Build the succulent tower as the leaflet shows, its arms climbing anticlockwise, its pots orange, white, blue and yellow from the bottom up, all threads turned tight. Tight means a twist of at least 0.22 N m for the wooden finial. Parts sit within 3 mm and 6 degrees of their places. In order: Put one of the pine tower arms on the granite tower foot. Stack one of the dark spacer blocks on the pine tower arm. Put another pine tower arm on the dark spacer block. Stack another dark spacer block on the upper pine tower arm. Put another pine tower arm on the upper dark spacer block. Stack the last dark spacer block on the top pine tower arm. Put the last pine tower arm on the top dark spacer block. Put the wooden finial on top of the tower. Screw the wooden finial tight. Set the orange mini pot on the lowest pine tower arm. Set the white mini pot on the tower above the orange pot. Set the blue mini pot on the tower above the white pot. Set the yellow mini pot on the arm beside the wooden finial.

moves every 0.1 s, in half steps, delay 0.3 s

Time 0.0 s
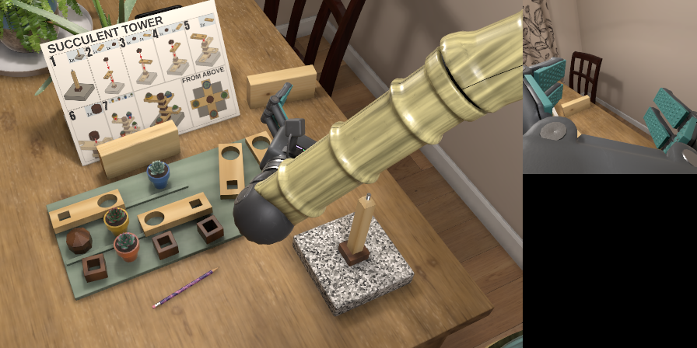C551 R528672420539507592588526461112e586578360

hold
R495510506496498500500
R486528520487494500495
R479546534478490500500
R474560543470488501497
R471568546466488501500
R468568547466486501497
R468568547466484501500
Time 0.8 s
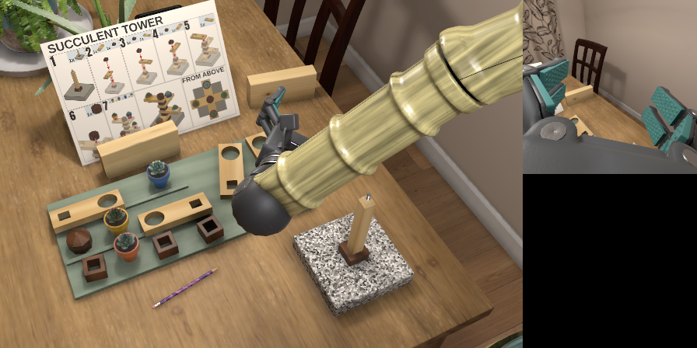C551 R524681427533521592590521462105e589583369

R470568548466486501497
R470568548466486501500
R468570547466484501497
R468568547468484502500
R468568547467486504497
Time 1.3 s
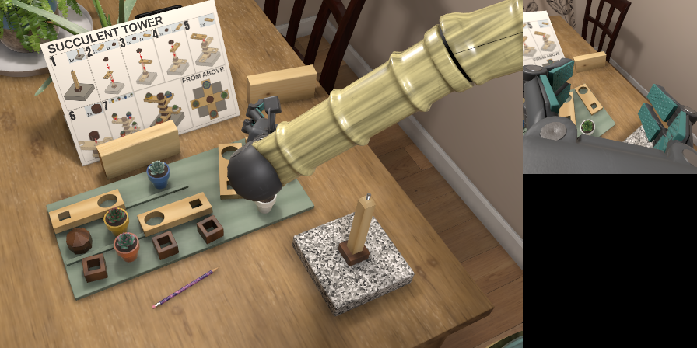C551 R515700440523550583594510468099e595595386

R469568545465486503500
R469568545466484501497
R470568548466484501500
R470568548468486502497
R468568547467486504500
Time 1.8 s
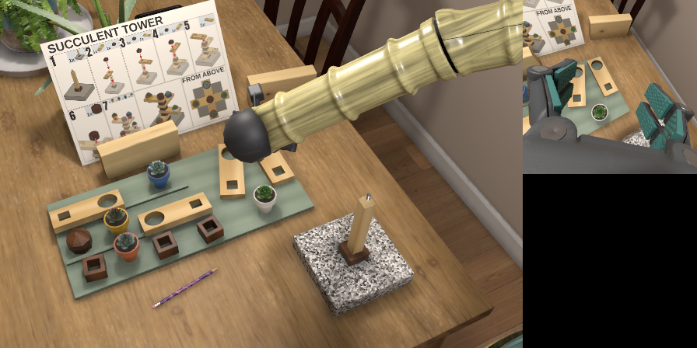C551 R507719452513574566598502478089e600610401

R468568547465486503497
R470566548468486502500
R471568546468486502497
R469568545468486502500
R468568547468486502500
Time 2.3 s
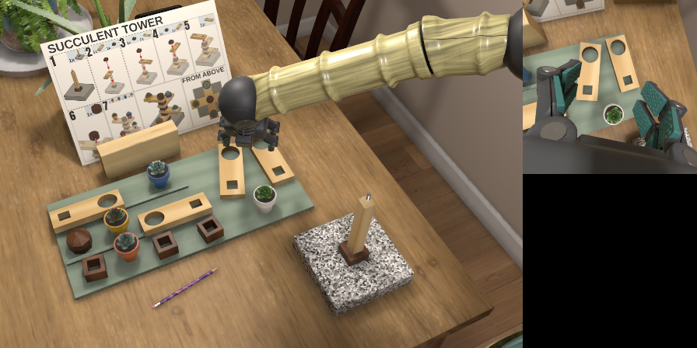C551 R499738465505592540600498490083e599631413

R469566545468486502497
R472564544468486502496
R477554538474490503500
R482540527481492502500
R489522513
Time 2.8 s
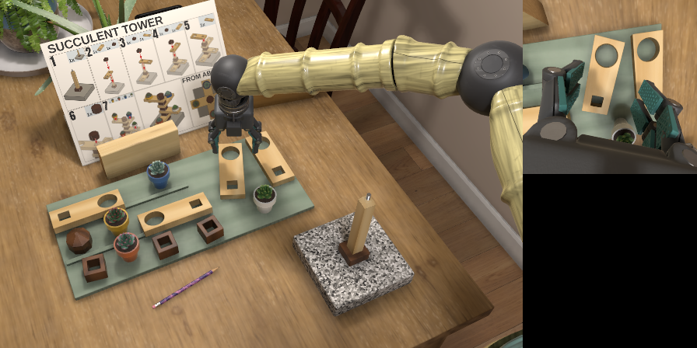C551 R491757478501600509600499504076e591658422

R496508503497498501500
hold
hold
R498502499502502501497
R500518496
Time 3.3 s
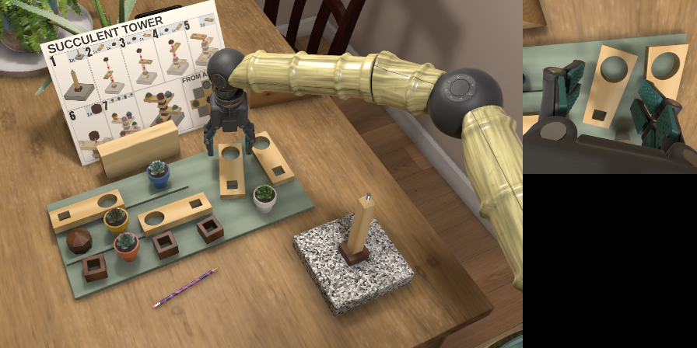C551 R488763481500600499600500508076e587668423

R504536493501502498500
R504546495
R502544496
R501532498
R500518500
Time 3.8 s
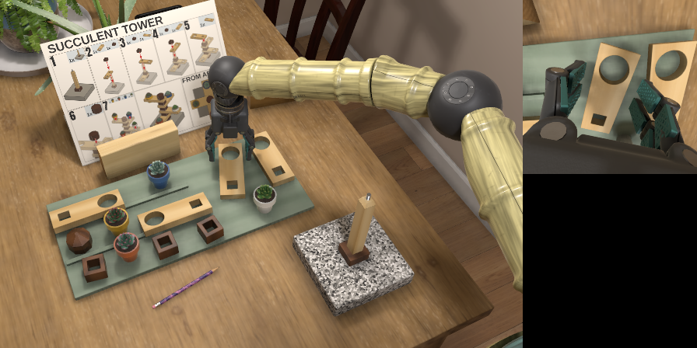C551 R489769481500600500600500506073e586670423

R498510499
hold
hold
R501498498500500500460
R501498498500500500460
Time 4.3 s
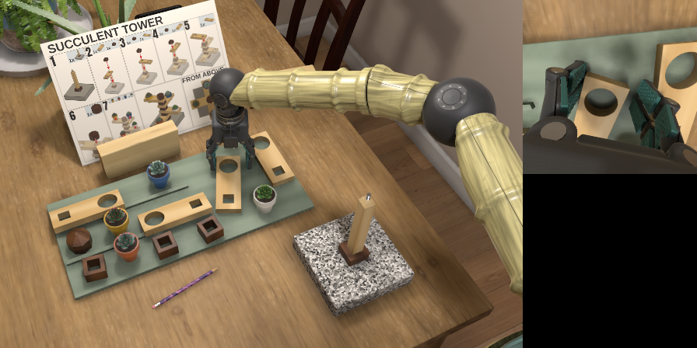C551 R489775480500600500600500506073e585673423

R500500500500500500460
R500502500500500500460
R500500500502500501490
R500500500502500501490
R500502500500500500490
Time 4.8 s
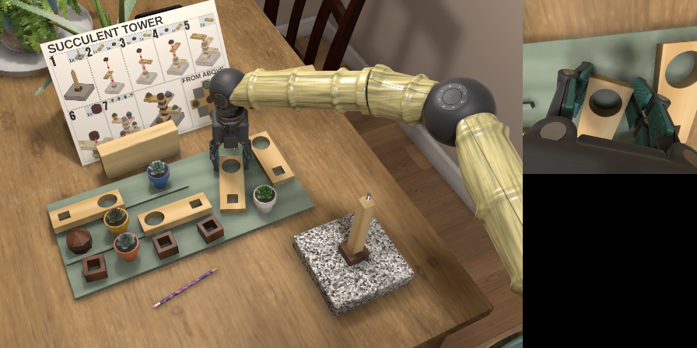C551 R489774480501600500600499506058e586673423

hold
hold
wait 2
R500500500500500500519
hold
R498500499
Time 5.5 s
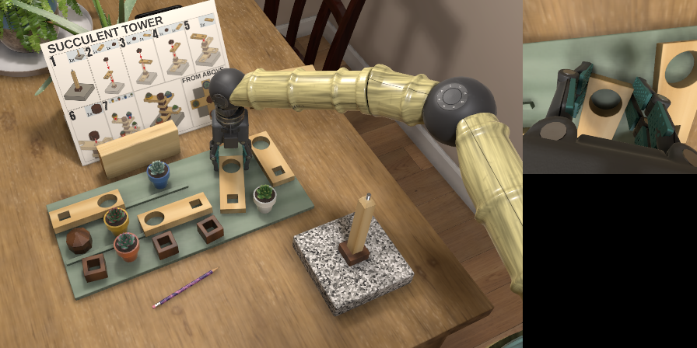C551 R489774480501600500600499506058e586673423

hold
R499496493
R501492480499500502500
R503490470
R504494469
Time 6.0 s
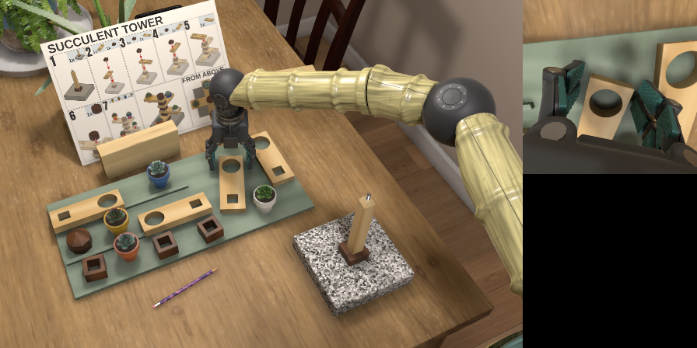C551 R489775480501600500600499506077e586673423

R502500474
R502504479
R502506483
R501506485
R499504488
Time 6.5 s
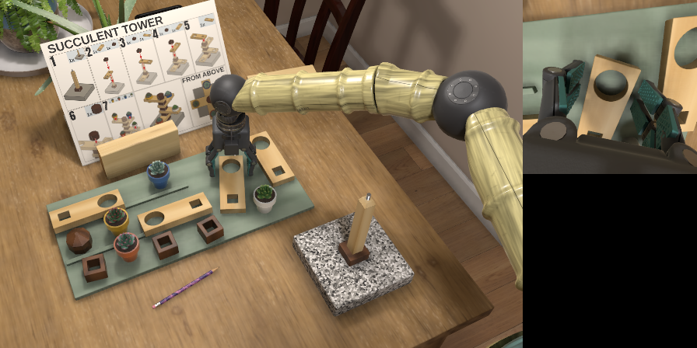C551 R489774473500600500600500506077e589669424

R500502496
R501500498
R501500498500500500460
R500500500500500500460
R500500500500500500460
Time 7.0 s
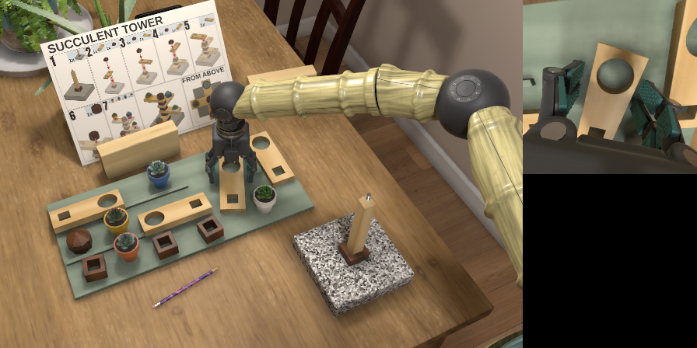C551 R489775470500600500600500506077e590669424

R498500499500500500460
R498500499500500500490
R500500500500500500490
R501500498500500500490
hold
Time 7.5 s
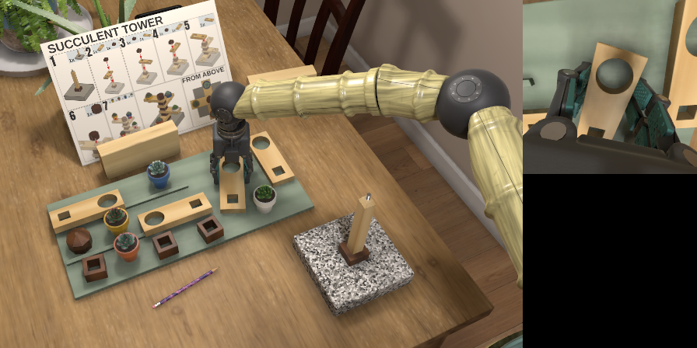C551 R489775470500600500600500506058e590669424

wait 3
R500478500
R500456500
R498442499
R499440497
R504438497
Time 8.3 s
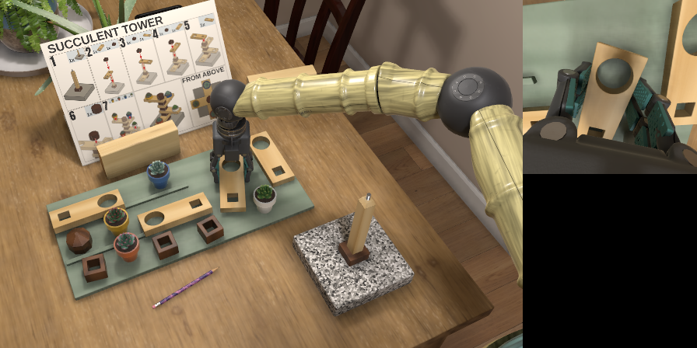C551 R490770470500600500600500506058e591666424

R510432494
R517428484
R525426476
R539426466
R551428456498498499500
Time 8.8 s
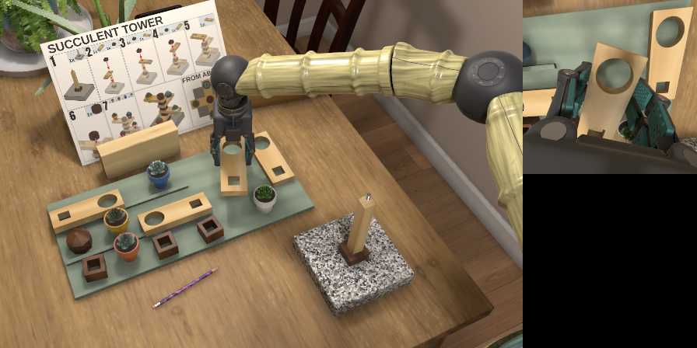C551 R492752468500600501600500506058e596656422

R556436449498486499500
R555446451498474499500
R544458459498468499500
R535468468499464497500
R528476474499462497500
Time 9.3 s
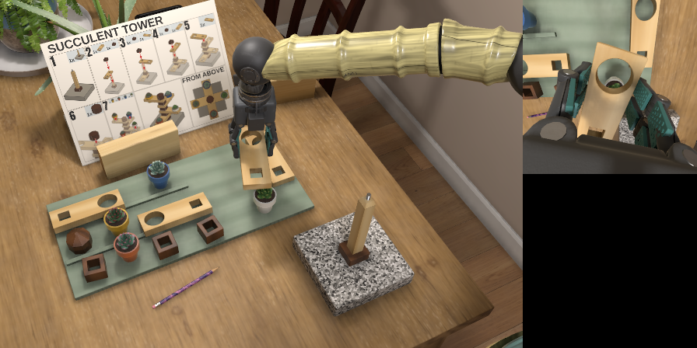C551 R504734457499600501599501516058e614642419

R525478476498462499500
R523482480498464499500
R520486481501464498500
R518486482501462498500
R518486482500462500500
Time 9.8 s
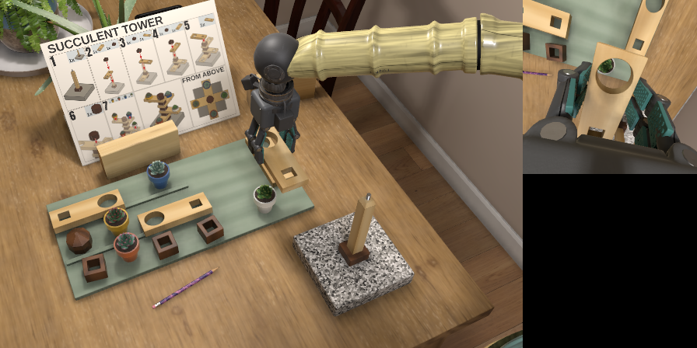C551 R513727450499600500587501549058e625640418

R520486483498464499500
R520486483498464499500
R517486484500464500500
R517486484501464498500
R518486482501462498500
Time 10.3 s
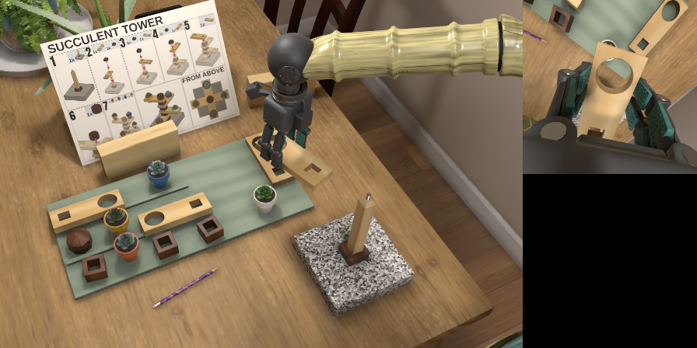C551 R518723445499600500564501577058e632640417

R518488482500462500500
R519488485498464499500
R520488483498464499500e522510500
R518488482501462498500e522510500
R517490484501464498500
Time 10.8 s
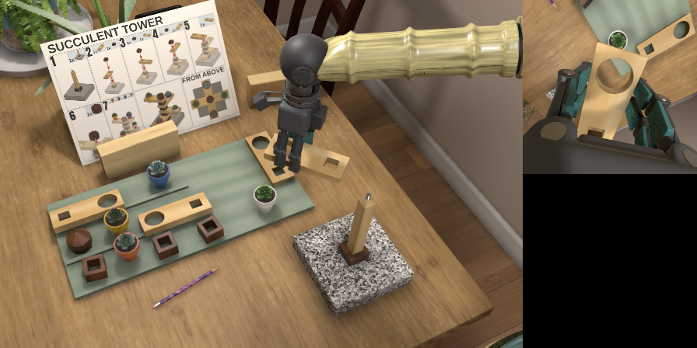C551 R523720440499600500533500594058e639640416

R517488484500464500500
R518488482500462500500
R518488482500462500500
R517488484501464498500
R517490484499464497500
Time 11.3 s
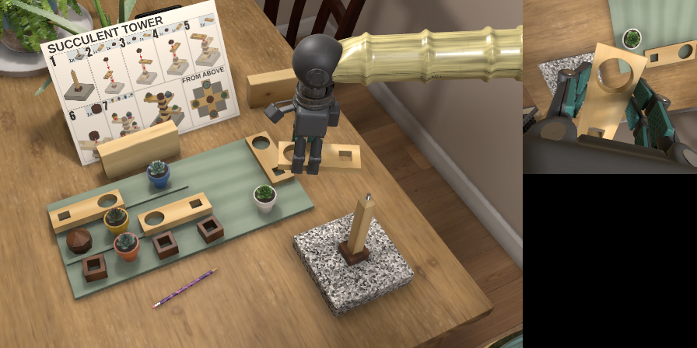C551 R528717436499600500497500600058e646642415

R518490482498464499500
R520490483500464500500
R520492483501462498500
R517492484501462498500
R517492484500464500500
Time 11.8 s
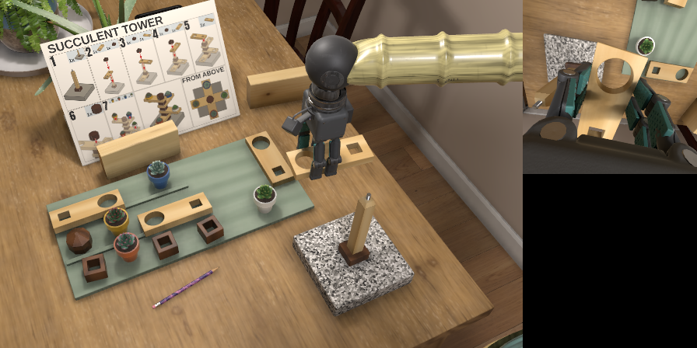C551 R533714431500600500463500593058e652643414

R518492482500464500500
R518492482500464500500
R517492484499464497500e519512498
R517492484499462497500
R518494482500462500500
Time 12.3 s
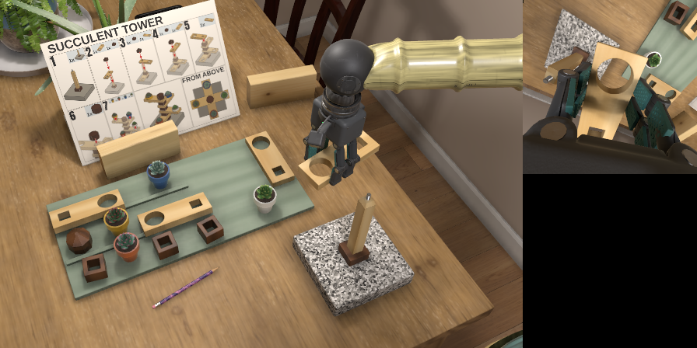C551 R538712427499600500432500574058e657644412

R520494483500464500500
R520494483501464498500
R517494484501464498500
R517494484500464500500
R518494482500462500500
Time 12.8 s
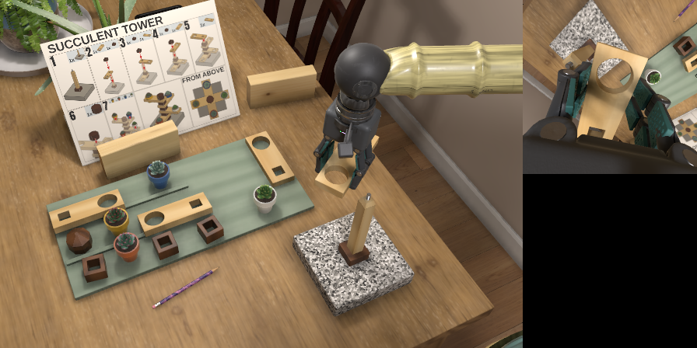C551 R544710422500600500411500545058e663647411

R518494482501462498500
R517494484499464497500
R517494484498464499500
R518496482500464500500
R520496483500464500500
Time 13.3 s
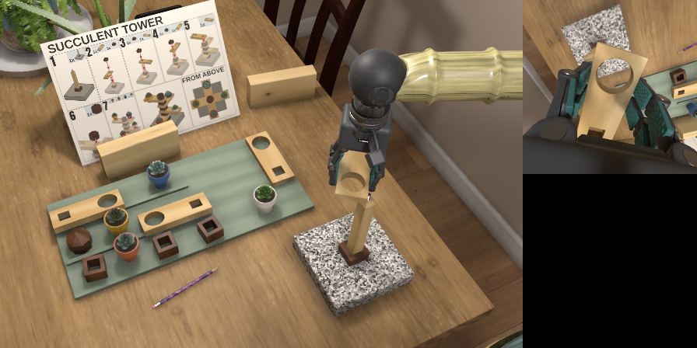C551 R548709418501600500401501511058e668648409

R517494484501462498500e520514496
R517496484501462498500
R517496484500464500500
R516494486500470500500
R513496486500476500500
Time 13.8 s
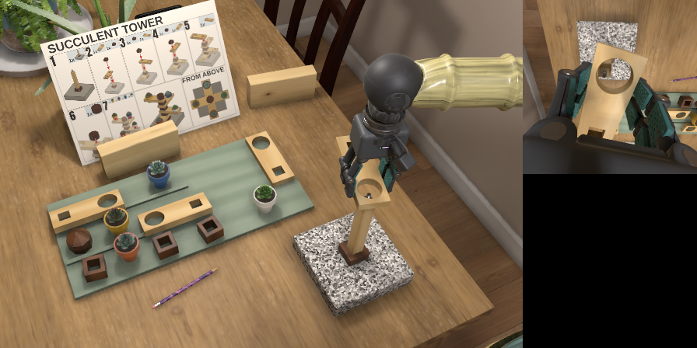C551 R554708413501600500403501475058e673651408

R506498492500486500500
hold
hold
hold
hold
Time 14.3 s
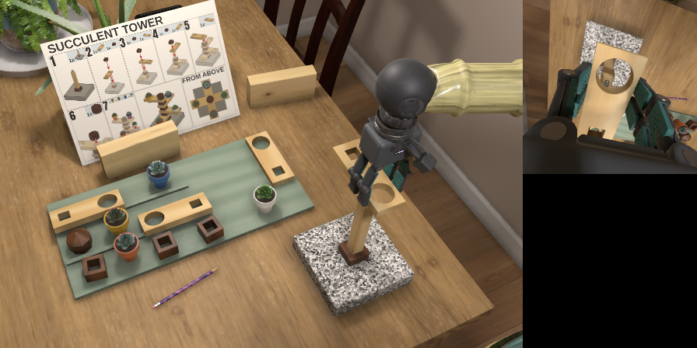C551 R556707411500600500409500458058e676652406

R510504480501498498500
R519510460
R528514447
R530518443498500499500
R526522451
R519524465
R510526480
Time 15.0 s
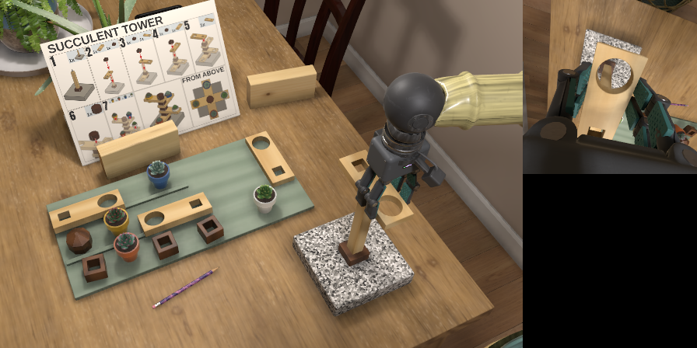C551 R561710402501600501410501457058e681653403

R502528492
R498526499
R500522500e500516504
R500518500
R501520498
